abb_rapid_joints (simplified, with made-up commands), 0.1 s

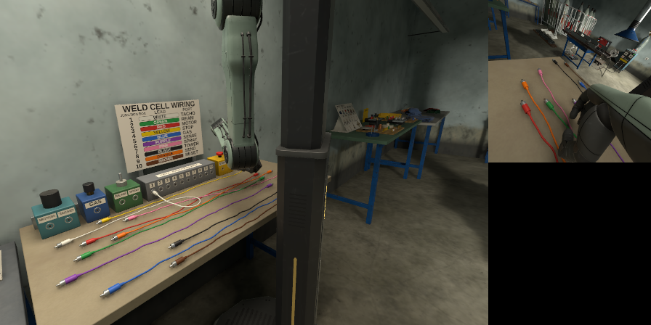R joints 52 -4 106 -35 -108 117, 198 -350 62, 10 -19 -98, -99 -10 -8, 12, tips 22 34 129, 24 79 131, 8 52 90, -13 48 80. Torso joints 774. Base. Camera -198 664 458, 36 -88 -30, -93 -37 -3
MoveAbsJ [52.0,-4.4,106.2,-34.5,-108.4,117.3], v10, fine, tool0;
g_MoveTo 12.4;
Set_thumb [22.2,34.0,128.8];
Set_index [23.6,78.8,130.5];
Set_middle [8.3,52.3,89.8];
Set_ring [-13.5,48.3,79.9];
Set_torso [773.6];
Set_base [0.0,0.0,0.0];

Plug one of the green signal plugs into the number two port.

MoveAbsJ [59.0,1.4,97.7,-37.0,-110.6,116.4], v400, fine, tool0;
g_MoveTo 12.5;
Set_thumb [21.9,34.1,128.1];
Set_index [23.8,79.0,130.2];
Set_middle [8.3,52.3,89.0];
Set_ring [-13.5,48.3,80.0];
